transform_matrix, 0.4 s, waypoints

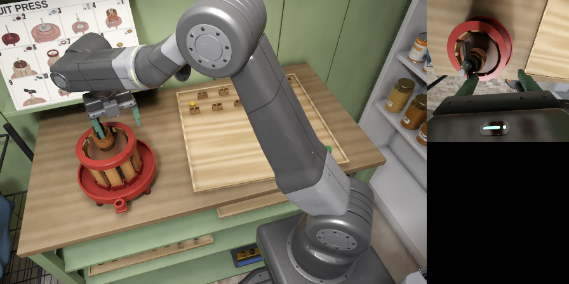R 466 416 252, 0 0 -100, 15 -99 0, 90. Base. Camera -163 300 833, 64 -14 -75, -27 -96 -5
matrix: 0.989 0.150 0.002 0.466 0.150 -0.989 0.002 0.416 0.002 -0.001 -1.000 0.252; gripper: 0.090
base: 0.000 0.000 0.000

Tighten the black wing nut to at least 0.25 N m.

matrix: 0.925 0.380 0.001 0.510 0.380 -0.925 -0.002 0.460 0.000 0.003 -1.000 0.251
base: 0.000 0.000 0.001
